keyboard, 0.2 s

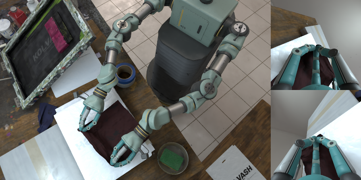R -230 899 221, -46 30 -84, 14 96 26, 0, tips 0 -4 148, 2 6 147, -9 6 150. L -86 901 77, -67 30 -68, -21 -95 -21, 0, tips 0 7 147, 10 -4 146, -5 -2 147. Camera 1029, 0 91 40, 100 0 0

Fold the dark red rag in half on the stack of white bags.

R> a5 f18 s4 j1 z13 L> a4 f17 s3 z5
